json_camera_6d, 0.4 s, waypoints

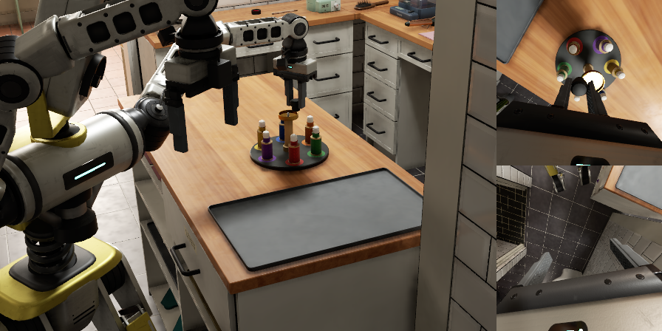R -63 -55 1085, 5 90 43, 60 -37 71, 110. L 129 -171 1918, 5 90 43, -78 -24 59, 28. Base. Camera 848, -5 -90 -43
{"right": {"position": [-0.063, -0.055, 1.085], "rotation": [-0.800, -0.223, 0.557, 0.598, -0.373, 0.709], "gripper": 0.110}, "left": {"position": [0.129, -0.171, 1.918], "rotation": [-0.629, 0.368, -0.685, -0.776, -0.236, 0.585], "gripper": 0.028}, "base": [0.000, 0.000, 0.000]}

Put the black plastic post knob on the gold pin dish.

{"right": {"position": [-0.063, -0.055, 1.085], "rotation": [-0.800, -0.223, 0.557, 0.598, -0.373, 0.709], "gripper": 0.110}, "left": {"position": [0.109, -0.175, 1.944], "rotation": [-0.513, 0.395, -0.762, -0.858, -0.190, 0.478], "gripper": 0.001}, "base": [0.000, 0.000, 0.000]}
